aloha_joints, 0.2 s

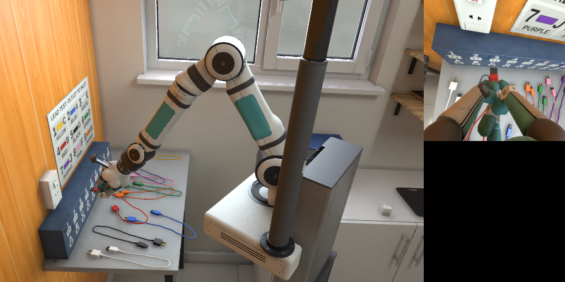R joints -28 23 125 19 -10 109, 587 266 198, 62 26 -74, -7 -92 -38, 13, tips 0 24 108, -22 10 83, 10 8 144, 4 -7 129, -12 -8 144. Torso joints 792. Base. Camera -285 825 944, 51 -71 -48, -80 -60 5
[-0.491, 0.402, 2.181, 0.338, -0.182, 1.906, 0.08, 0.000, 0.024, 0.108, -0.022, 0.010, 0.083, 0.010, 0.008, 0.144, 0.004, -0.007, 0.129, -0.012, -0.008, 0.144, 0.792, 0.000, 0.000, 0.000]

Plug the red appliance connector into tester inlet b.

[-0.519, 0.533, 2.148, 0.138, -0.272, 2.172, 0.11, 0.000, 0.028, 0.100, -0.020, 0.007, 0.094, -0.005, -0.005, 0.132, 0.008, -0.011, 0.123, 0.005, 0.003, 0.132, 0.792, 0.000, 0.000, 0.000]
